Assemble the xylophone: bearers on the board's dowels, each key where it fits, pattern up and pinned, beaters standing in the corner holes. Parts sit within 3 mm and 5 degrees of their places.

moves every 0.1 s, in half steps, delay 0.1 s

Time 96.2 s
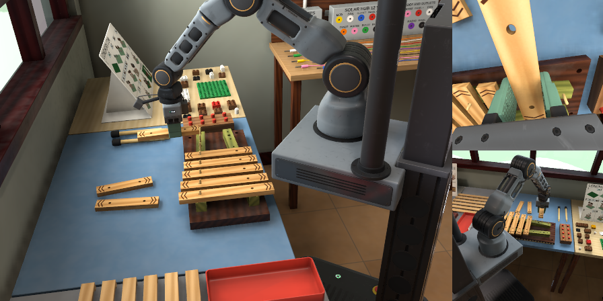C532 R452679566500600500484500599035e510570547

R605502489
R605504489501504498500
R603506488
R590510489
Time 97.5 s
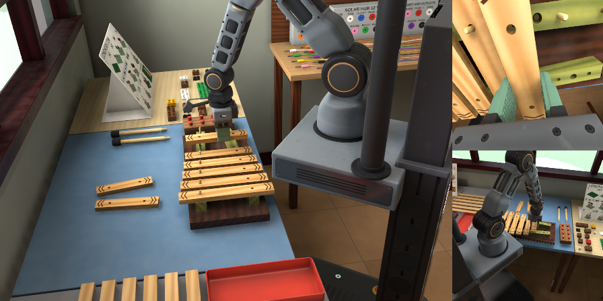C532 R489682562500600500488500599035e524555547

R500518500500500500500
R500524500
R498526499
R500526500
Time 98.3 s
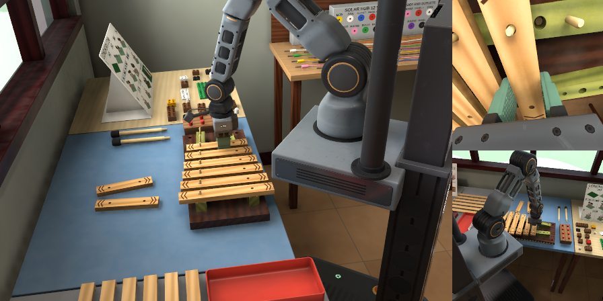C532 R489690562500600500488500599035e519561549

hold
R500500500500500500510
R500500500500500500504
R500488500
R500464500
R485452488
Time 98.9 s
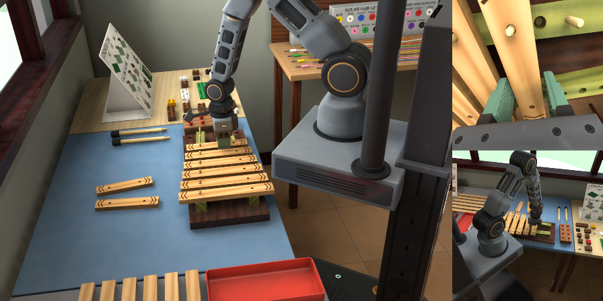C532 R489689562500600500488500599045e519561549

R457458468500502500500
R431476450
R419490441500504500500
R417498438
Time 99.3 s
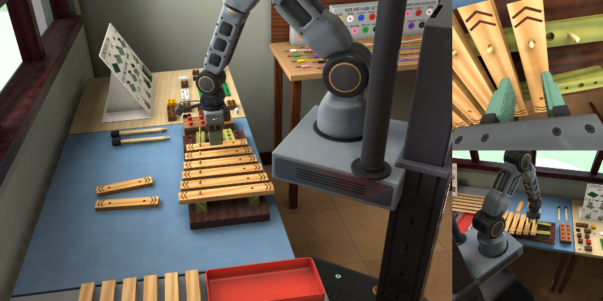C532 R481681556500600500489500599039e521557543

R417502438498502499500
R417504438498502499500
R417506438500504500500
R418508436
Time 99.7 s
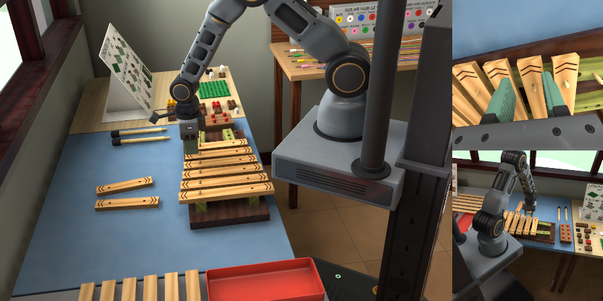C532 R464681544501600500491501600039e513563536

R418508436499502502500
R417510438499502502500
R417512440
R417518438500502500500
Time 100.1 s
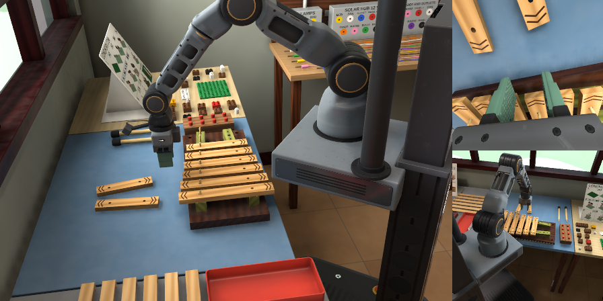C532 R447683531501600500493500600039e505572528

R419522439500504500500
R423530442
R427540447499502502500
R441548457499502502500
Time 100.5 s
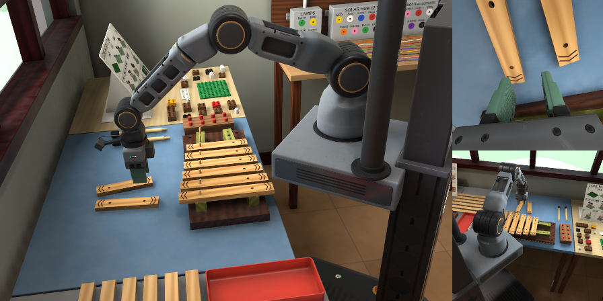C532 R430688518501600500495500600039e497587522

R462550473
R482538489499502502500
R494518498
R498504499
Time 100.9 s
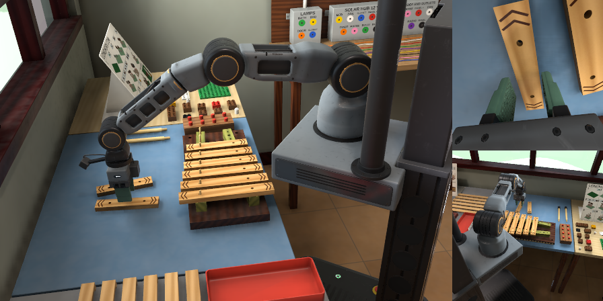C532 R421697511501600500497500600039e493604518

hold
hold
R499516502500500500507
R499530502
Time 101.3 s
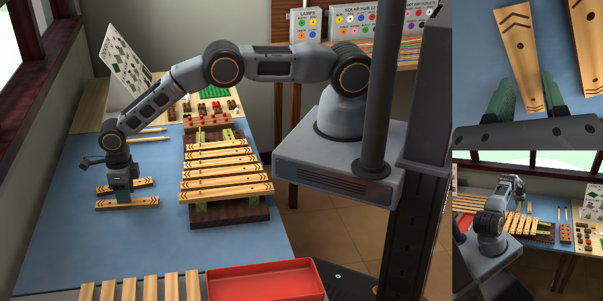C532 R421698511500600500497500600039e493604518

R500536500
R500528500499498502500
hold
hold
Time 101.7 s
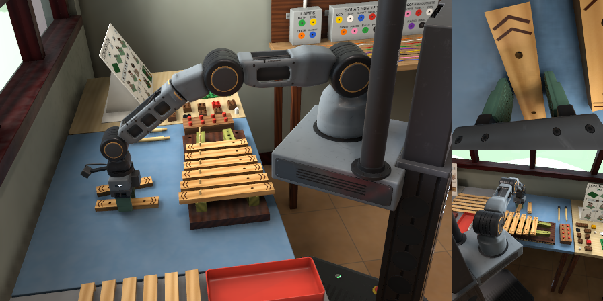C532 R421705511500600500496500600046e493610518

R500500500
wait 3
R500500500500500500460
R500500500500500500460
R500500500500500500460
hold
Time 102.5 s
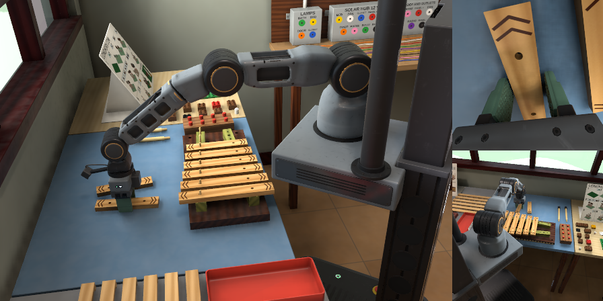C532 R421705511500600500496500600045e493610518

R500500500500500500460
hold
R500496500
R500488500
R501466502
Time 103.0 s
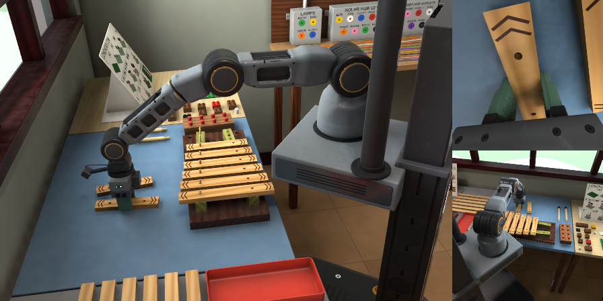C532 R421705511500600500496500600035e493610518

R505436505500498500500
R512414516
R526408528500498500500
R542420543498498499500
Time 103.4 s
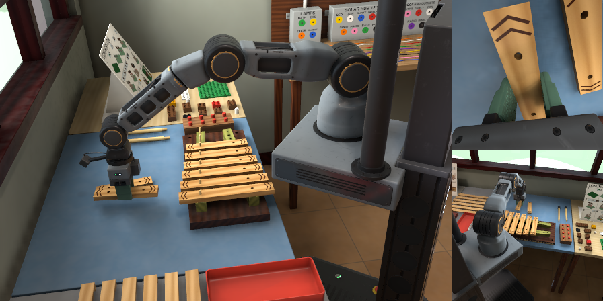C532 R422693513499600500495500600035e494598519

R557438557
R567460568501496498500
R571480573
R575492576
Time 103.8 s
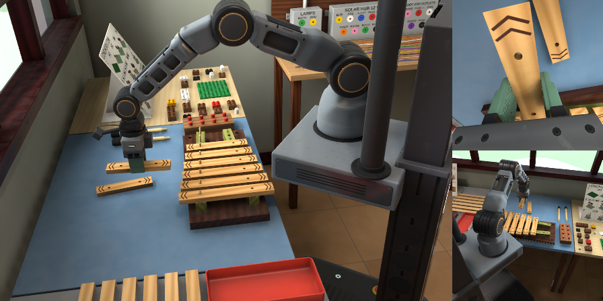C532 R433680523499600499494501600035e501579525

R575498576500498500500
R575500576
R575502576500498500500
R573502576501496498500
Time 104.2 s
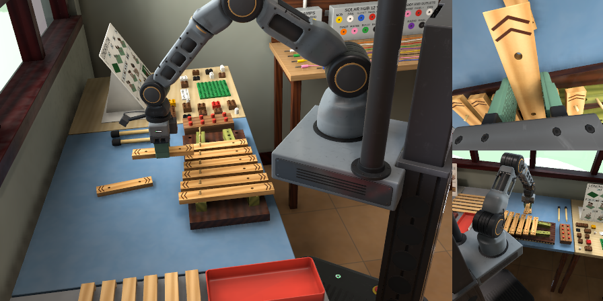C532 R448679539499600499492501600035e508568533

R573502576
R573502574
R573502574502498501500
R575504576
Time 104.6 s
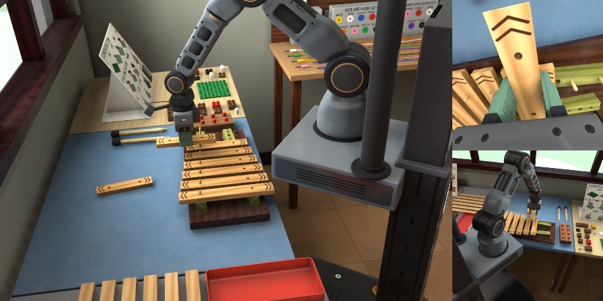C532 R462679553500600499490501600035e515562541

R573504576500498500500
R565508567501498498500
R548512550501498498500
R531510531
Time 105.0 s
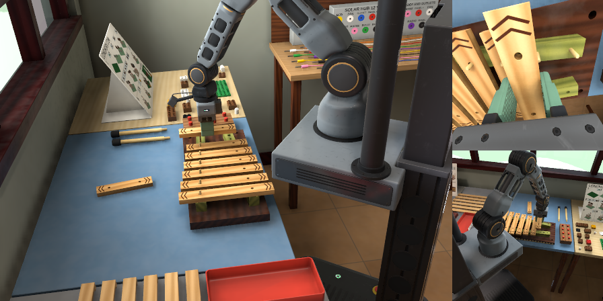C532 R478680570499600499489501599035e521559550

hold
R503500503
hold
hold
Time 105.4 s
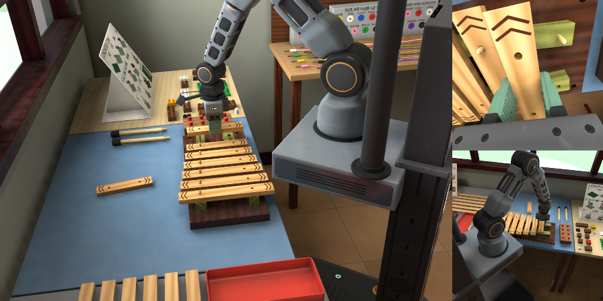C532 R483681574500600500488500599035e522559552

R500504500
R498510499
R498514499
R500516500
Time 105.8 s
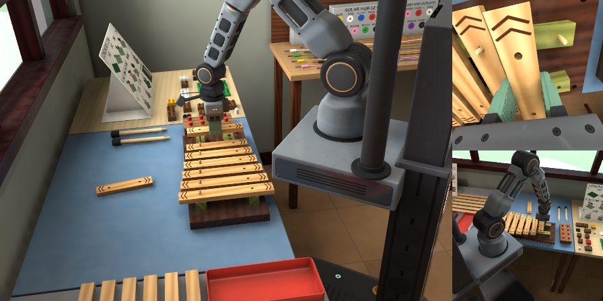C532 R483682574500600499488500599035e522560553

R500522500
R500528500
R500528500
R500524500499498502500
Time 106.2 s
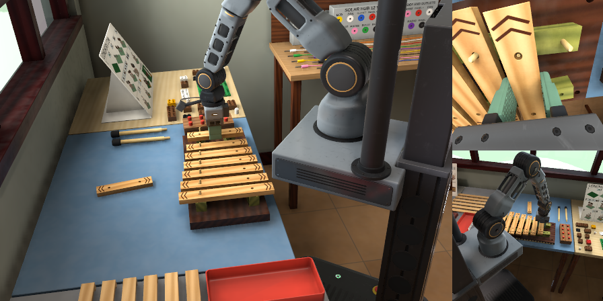C532 R482687574500600499488501599035e519563554

R500514500
hold
hold
R500502500500500500510
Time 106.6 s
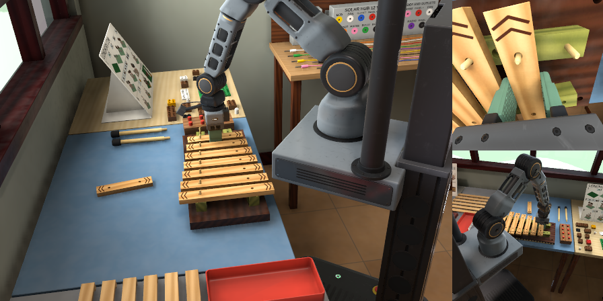C532 R482690574499600499487500599035e518565555

R500502500500500500504
R500488500
R500464500
R484452489500498500500
R454458471500496500500
R428476453500496500500
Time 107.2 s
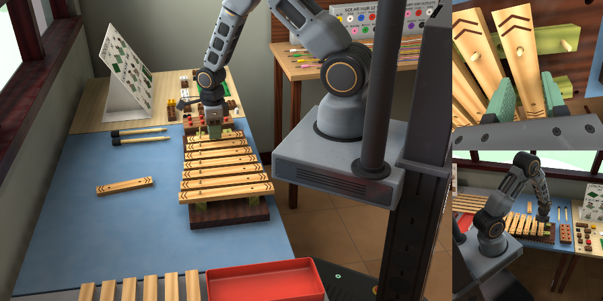C532 R482685574499600500487500599039e521561553

R415490446500494500500
R414500443500494500500
R412504443500494500500
R412506443500496500500
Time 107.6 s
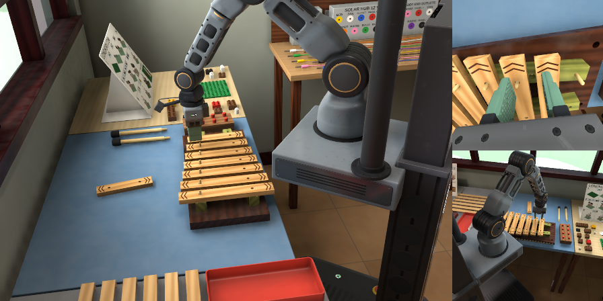C532 R465681563499600500483500599039e515564546

R413506445500494500500
R413510445
R413514445500494500500
R414518443500494500500
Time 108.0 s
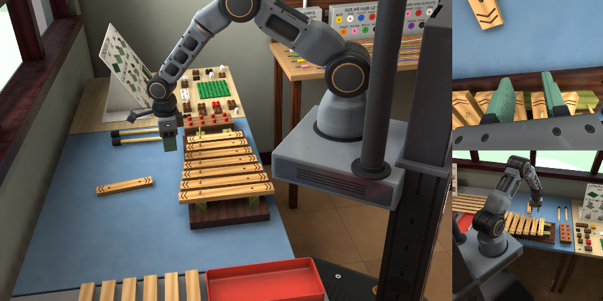C532 R447683551500600500479500598039e506573539

R415522446499494502500
R419530447499496502500
R424542452500496500500
R438550460500496500500
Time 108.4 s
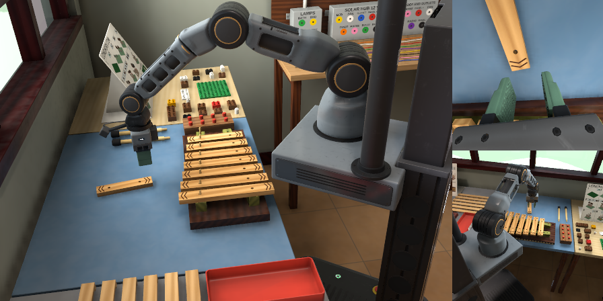C532 R429688540500600500476500597039e498588533

R461552477499496502500
R482538491
R494518498499498502500
hold
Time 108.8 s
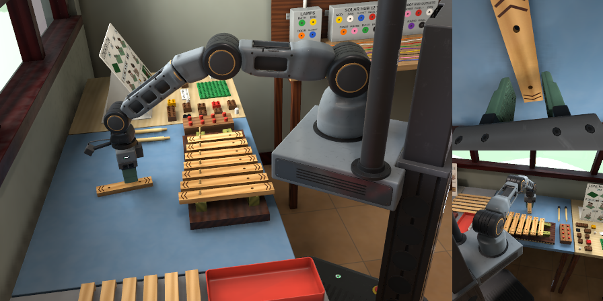C532 R420697534500600500473500596039e493605530

R502500501
hold
R500510500500500500507
R499524502
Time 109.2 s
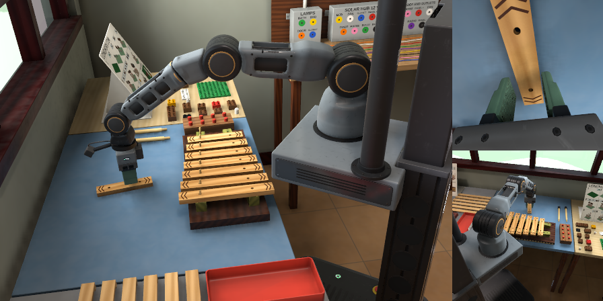C532 R420698534500600500473500596039e493605530

R501534502499500498500
R499532502
R500522500
hold
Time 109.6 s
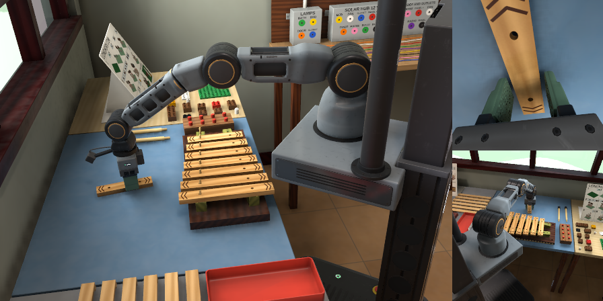C532 R420704534501600500473501596046e493611530

R500502500
hold
hold
R500498500500500500460
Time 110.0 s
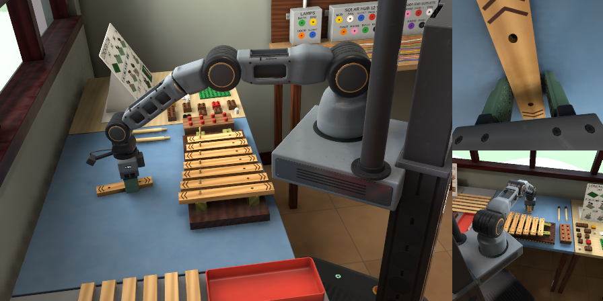C532 R420705534501600500473501596046e493612530

R500498500500500500460
R500500500500500500460
R500500500
R500500500500500500464
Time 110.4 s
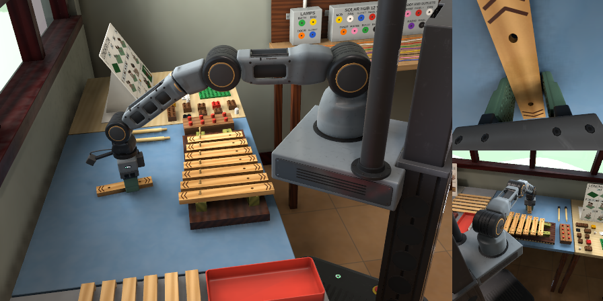C532 R420705534501600500473501596041e493612530

hold
R500496500
R500488500
R501468513
R504442532500504500500
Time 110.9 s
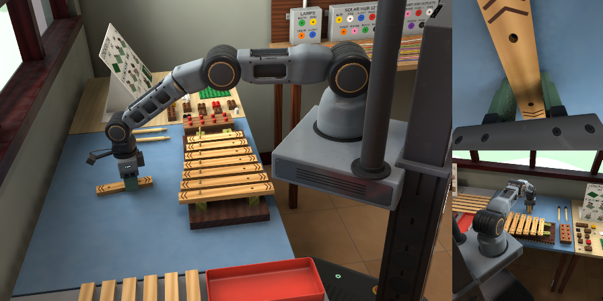C532 R420704534501600500473501596035e493611530

R511430559500506500500
R519436584500506500500
R527452599501506498500
R534464605501506498500
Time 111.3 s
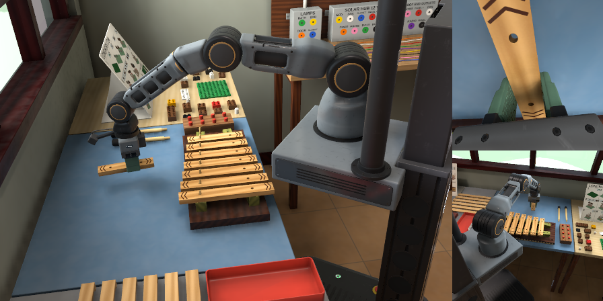C532 R422692545500600500476500597035e495599536

R540474604500506500500
R546478604500506500500
R556482600500506500500
R563486596
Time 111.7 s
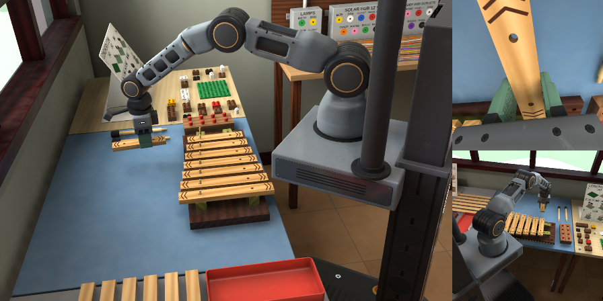C532 R430685567501600499480501598035e499591547

R571488590500504500500
R579490584501506498500
R585494577502506499500
R591496568502506499500
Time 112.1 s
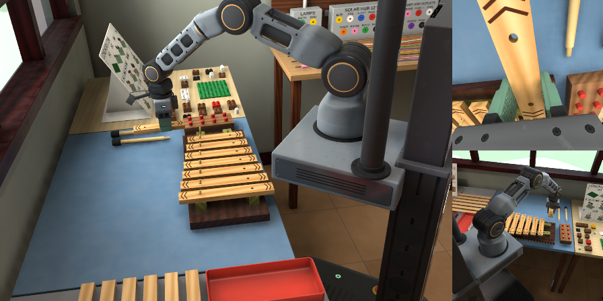C532 R444683586501600499484501599035e506583557

R586496557500506500500
R571498542
R547500525500502500500
R520500510
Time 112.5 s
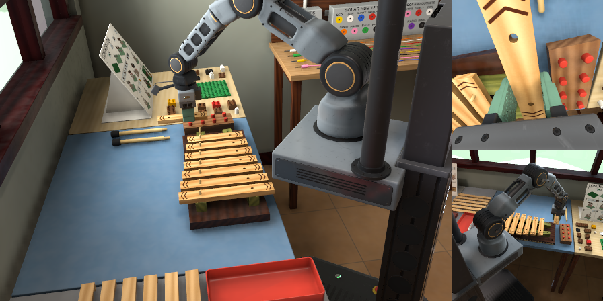C532 R460682597500600500487501599035e515575563

hold
R500498500
hold
R500500500 B496500500
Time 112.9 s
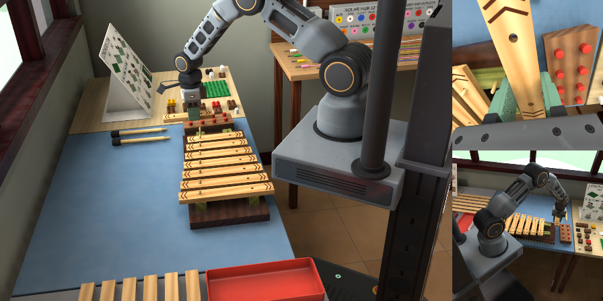C532 R464682599501600500488500599035e516574564

B483500500
B467500500
B455500500
B451500501
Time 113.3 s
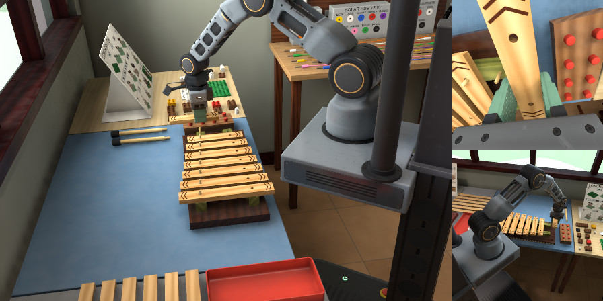C532 R472682595501600500488500599035e522574561

B456500501
B468500500
B485500500
hold
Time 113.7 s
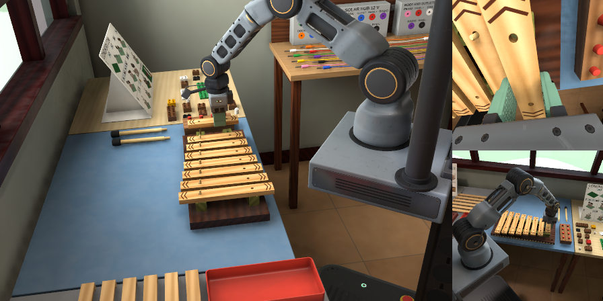C532 R486682586500600500487500599035e537574552

hold
hold
hold
hold
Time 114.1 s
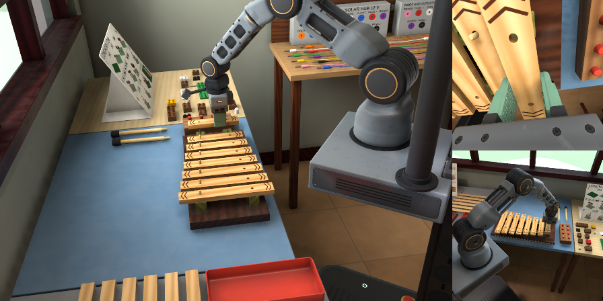C532 R486682586501600500487500599035e537574551

hold
R499502502
R499506502
R501514502
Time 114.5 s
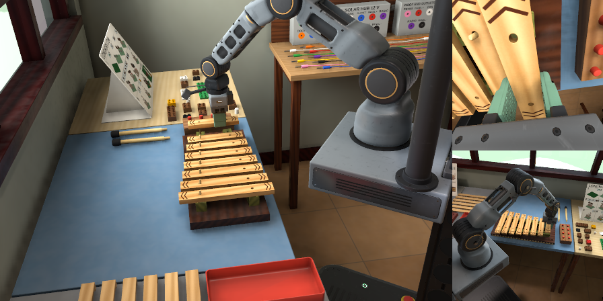C532 R486682587501600500487500599035e537575551

R502518501
R500524500
R498526499
R500528500
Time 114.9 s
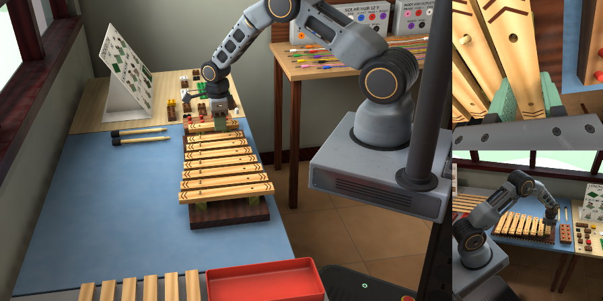C532 R486686587501600500488500599035e536577552

R500524500
R500514500
hold
hold
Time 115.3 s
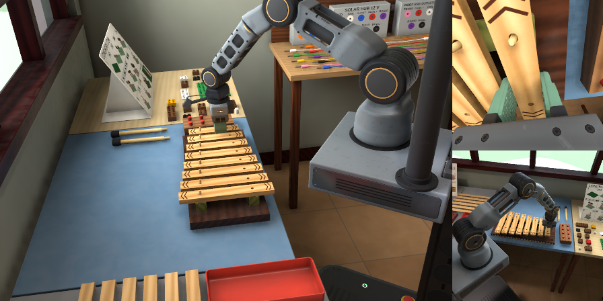C532 R486690587501600500487500599035e535580553

R500502500500500500510
R500502500500500500504
R500488500
R500464500
R501450519500508500500
R507458550500524500500
R513478576500534500500
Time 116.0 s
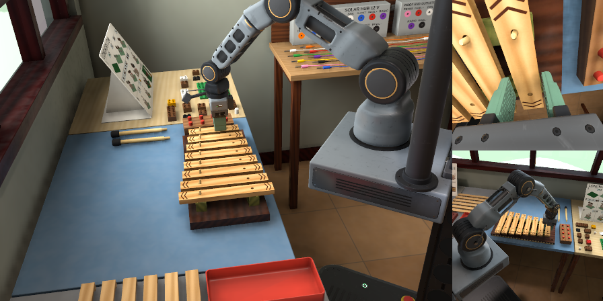C532 R486684588501600500489500599039e537576552

R513494589500538500500
R515506591500538500500
R513518590500538500500
R511528575502534501500
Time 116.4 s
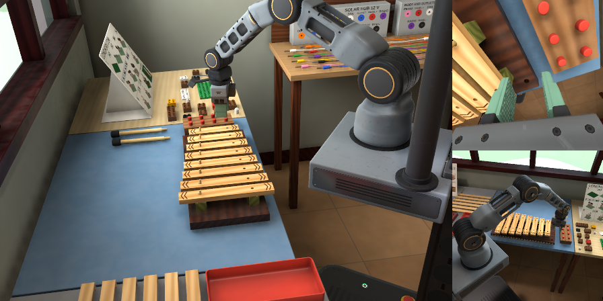C532 R488682603501600499512501599039e540582560

R509534552502526501500
R503528526502516501500
R501514511500508500500
R499504502
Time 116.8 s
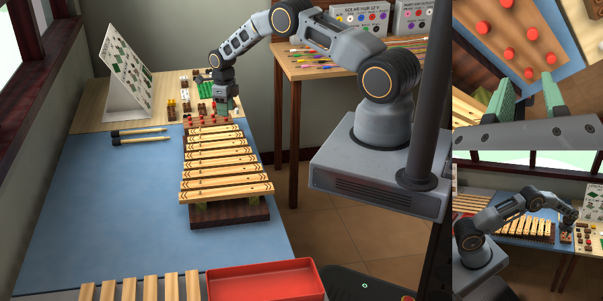C532 R490688617500600500534500594039e540592566

hold
hold
hold
R500500500500500500487
hold
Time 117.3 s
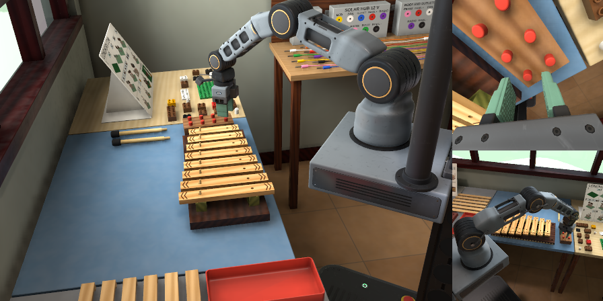C532 R490689617500600500535500594039e540592567

hold
hold
hold
hold
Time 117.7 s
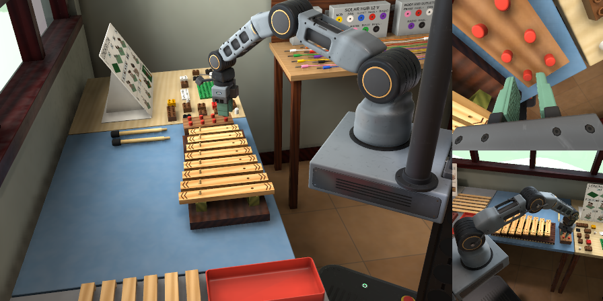C532 R490689617500600500535500593026e540592567

R500502500
R500516500502500501500
R500530500
R501534498
R500526500
